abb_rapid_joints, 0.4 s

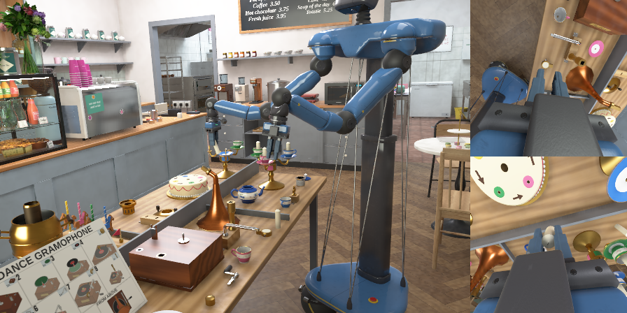R joints 48 45 60 0 -105 17, 479 -662 282, 0 0 -100, -91 -42 0, 22. L joints -10 45 75 0 -108 46, 692 107 368, 21 -3 -98, 57 -81 15, 18. Torso joints 785. Base. Camera 1621 1213 709, -55 -80 -23, -82 57 -5
T_ROB_R: MoveAbsJ [47.9,44.9,60.2,-0.1,-105.0,17.0], vmax, fine, tool0;
T_ROB_R: g_MoveTo 22.1;
T_ROB_L: MoveAbsJ [-10.0,45.1,74.7,-0.2,-107.8,45.7], vmax, fine, tool0;
T_ROB_L: g_MoveTo 17.8;
Set_torso [784.9];
Set_base [0.0,0.0,0.0];

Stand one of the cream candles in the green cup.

T_ROB_R: MoveAbsJ [47.8,45.0,60.0,-0.2,-105.0,17.1], vmax, fine, tool0;
T_ROB_R: g_MoveTo 18.7;
T_ROB_L: MoveAbsJ [-9.9,45.2,74.3,-0.1,-107.6,45.6], vmax, fine, tool0;
Set_base [-8.0,-4.0,-0.4];
